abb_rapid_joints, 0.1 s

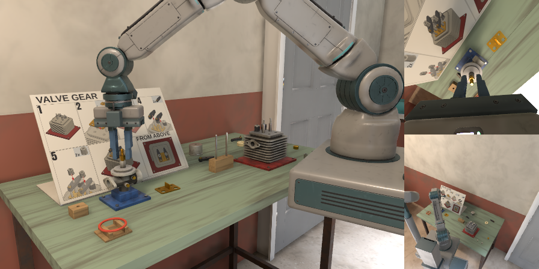R joints -38 45 -7 82 6 54 90, 557 329 123, -1 0 -100, -87 -50 1, 22. Torso joints 535. Base. Camera -27 839 336, 55 -81 -21, -83 -56 0
MoveAbsJ [-37.6,45.2,-6.5,81.9,5.9,53.9,89.7], vmax, fine, tool0;
g_MoveTo 21.8;
Set_torso [534.5];
Set_base [0.0,0.0,0.0];

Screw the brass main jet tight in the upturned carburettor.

MoveAbsJ [-32.9,45.1,0.9,81.7,-0.4,54.0,63.0], vmax, fine, tool0;
Set_base [0.1,0.0,0.0];
